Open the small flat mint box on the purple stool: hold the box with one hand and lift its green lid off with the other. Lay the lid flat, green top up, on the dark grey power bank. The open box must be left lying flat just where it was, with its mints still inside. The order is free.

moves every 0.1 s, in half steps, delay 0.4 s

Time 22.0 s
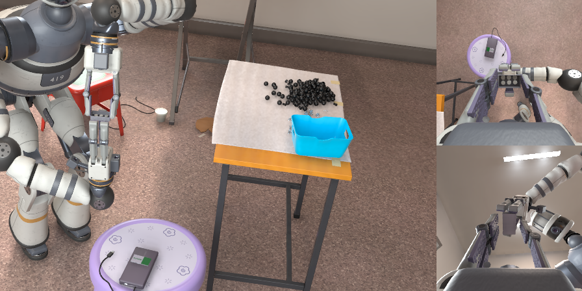C534 R448698567500400500500500600042e385731572 L448687567500594465400500500045e488647640

L597516483500476500500e526520511
L603532483500470500500e527522514
L603548485499466497500e526528509
L598562485499464497500
L587572486501462498500
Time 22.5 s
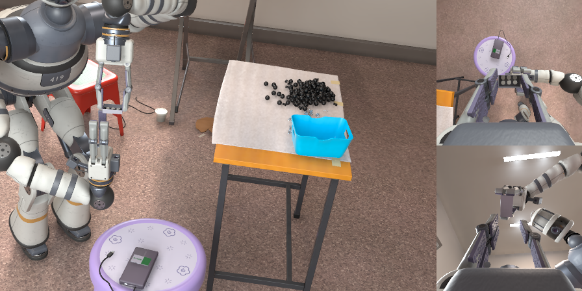C534 R448698567500400500500500600042e386730572 L460683565502594466400499491045e491647642

L579578487500460500500
L570584488498460499500
L563588490499460497500e510544491
L554592491499460497500
L549596494498460499500
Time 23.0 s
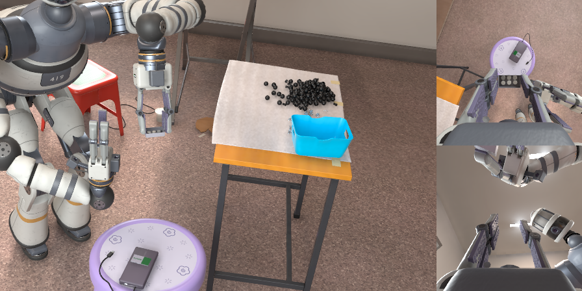C534 R448698567500400500500500600042e386730572 L485698561513594469408500461045e496655643

L544600494498460499500
L541604493498460499500e492556474
L534608493498462499500
L529614495498464499500
L525612496499468497500
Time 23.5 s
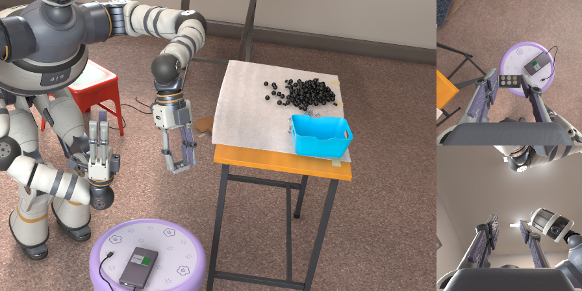C534 R448698567500400500500500600042e386730572 L501723558524594476429500429045e497666639

L518610498501472498500
L511602498498478499500e472566478
L505590498498486499500e474562485
L501572498498492499500
L501556498
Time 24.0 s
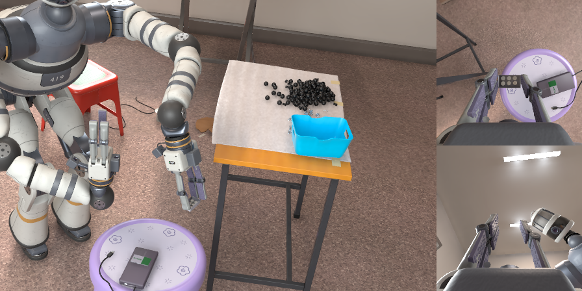C534 R448698567500400500500500600042e385731572 L508749557530594483452500412045e492682632

L501536498
hold
L498504499
hold
hold
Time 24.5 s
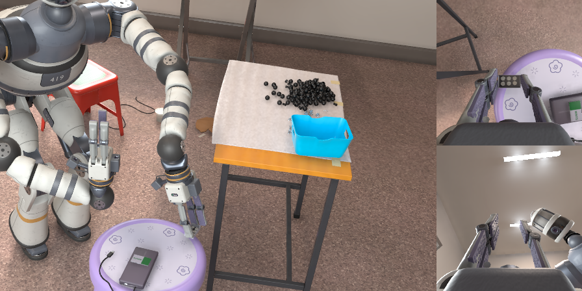C534 R448698567500400500500500600042e385731572 L510768557532594486461500408045e486693629

L500506500
L500512500
L500514500
L500510500
L500506500
L498504499501500498517
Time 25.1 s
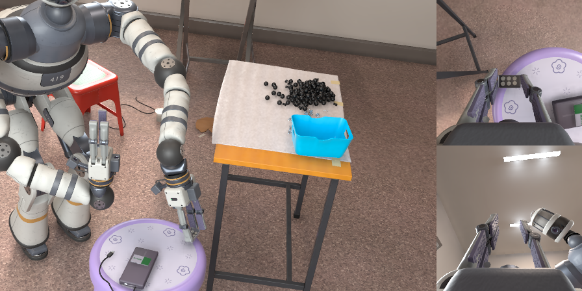C534 R448698567500400500500500600042e385731572 L509770557532594486460500408045e485694629

hold
hold
hold
hold
hold
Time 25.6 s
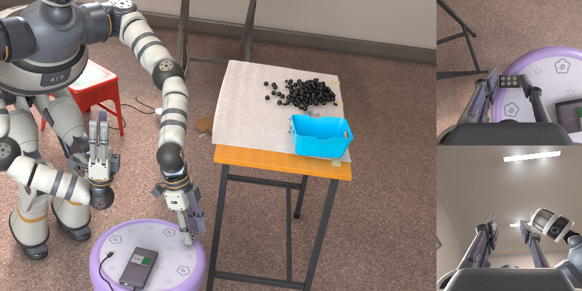C534 R448698567500400500500500600042e385731572 L509772557533594486460500408045e484695628

hold
hold
L499482502
L499464504
L489446507
L475440512e531458519
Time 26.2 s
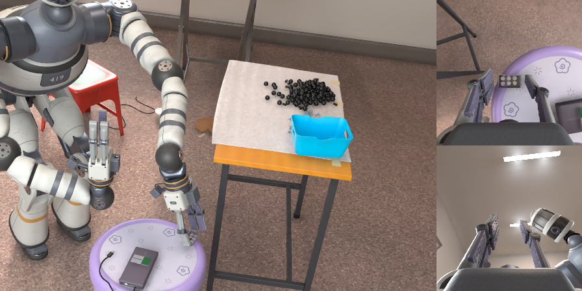C534 R448698567500400500500500600042e385731572 L509772557533593486460500408063e484695628

L457436521499500502500
L445440525
L445450525501500503500
L452462523
L471480515
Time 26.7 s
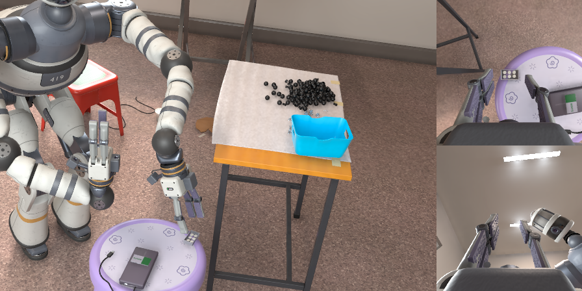C534 R448698567500400500500500600042e386730572 L504759560533593485460499408063e492685632

hold
hold
L500500500
hold
hold
